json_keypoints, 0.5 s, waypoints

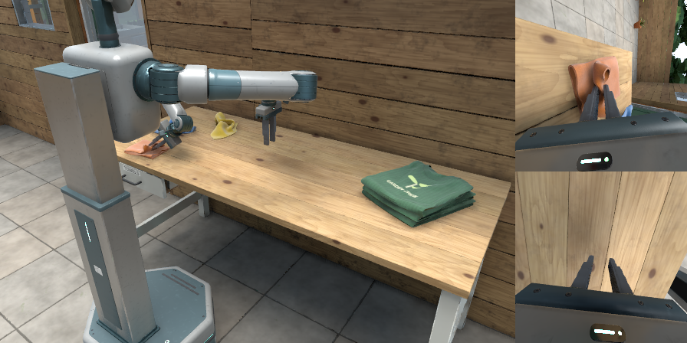R 581 -262 927, 0 0 -100, -100 0 0, 36. L 387 298 837, -10 80 -59, -8 58 81, 13. Base. Camera -758 -1207 1648, 70 53 -47, 59 -81 -3
{"right": {"points": [581.2, -261.7, 1047.0, 609.4, -261.9, 927.1, 553.2, -261.8, 927.0]}, "left": {"points": [399.3, 202.1, 907.3, 385.4, 307.9, 850.0, 388.1, 288.6, 823.2]}, "base": [0.0, 0.0, 0.000]}

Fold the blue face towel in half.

{"right": {"points": [581.3, -261.9, 1046.9, 609.6, -262.1, 926.9, 553.4, -262.0, 926.8]}, "left": {"points": [398.5, 202.4, 910.0, 385.0, 312.2, 858.0, 388.5, 285.2, 820.7]}}
